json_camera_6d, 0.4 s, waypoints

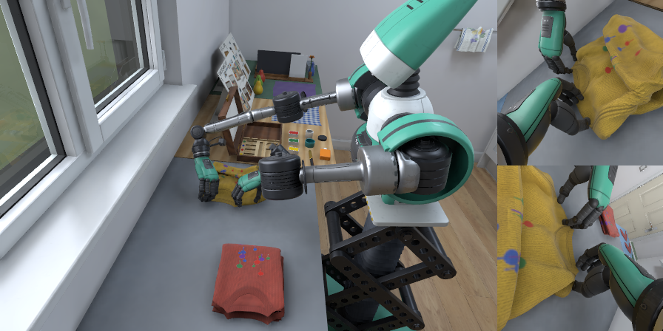R -155 106 1205, -27 89 38, 61 46 -64, 29, tips 15 25 124, 22 69 125, 4 69 125, -13 69 122, -27 71 109. L -3 122 1196, -4 83 55, 100 2 4, 40, tips 15 -19 124, 21 -74 125, 4 -74 125, -13 -75 122, -28 -77 109. Base. Camera 783, 4 -83 -56
{"right": {"position": [-0.155, 0.106, 1.205], "rotation": [0.745, -0.057, 0.664, 0.610, 0.461, -0.645], "gripper": 0.029, "thumb": [0.015, 0.025, 0.124], "index": [0.022, 0.069, 0.125], "middle": [0.004, 0.069, 0.125], "ring": [-0.013, 0.069, 0.122], "little": [-0.027, 0.071, 0.109]}, "left": {"position": [-0.003, 0.122, 1.196], "rotation": [-0.021, -0.555, 0.831, 0.999, 0.019, 0.039], "gripper": 0.040, "thumb": [0.015, -0.019, 0.124], "index": [0.021, -0.074, 0.125], "middle": [0.004, -0.074, 0.125], "ring": [-0.013, -0.075, 0.122], "little": [-0.028, -0.077, 0.109]}, "base": [0.000, 0.000, 0.000]}

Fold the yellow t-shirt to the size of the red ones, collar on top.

{"right": {"position": [-0.149, 0.098, 1.207], "rotation": [0.745, -0.061, 0.664, 0.609, 0.468, -0.640], "gripper": 0.029, "thumb": [0.015, 0.025, 0.124], "index": [0.021, 0.069, 0.125], "middle": [0.004, 0.069, 0.125], "ring": [-0.013, 0.070, 0.122], "little": [-0.027, 0.071, 0.109]}, "left": {"position": [-0.003, 0.125, 1.198], "rotation": [-0.010, -0.554, 0.833, 0.999, 0.019, 0.025], "gripper": 0.031, "thumb": [0.015, -0.026, 0.123], "index": [0.021, -0.070, 0.125], "middle": [0.004, -0.072, 0.125], "ring": [-0.013, -0.070, 0.122], "little": [-0.028, -0.072, 0.109]}, "base": [0.000, 0.000, 0.000]}
